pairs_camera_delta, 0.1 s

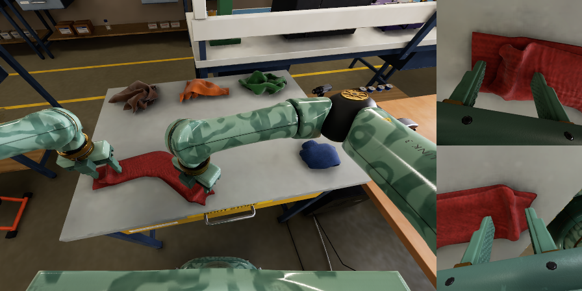R -52 111 478, 0 58 81, 83 45 -32, 40. L -352 82 524, -1 57 82, 96 -23 17, 58. Base. Head 0 54. Camera 1297, 0 -58 -81

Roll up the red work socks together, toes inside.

R: position x=+5 y=-14 z=-10 rotation rx=-0.5 ry=-0.6 rz=-0.8 | L: position x=+0 y=+2 z=+2 rotation rx=+0.0 ry=-0.1 rz=-0.1 | base forward=+0 left=+0 turn_left=+0.0
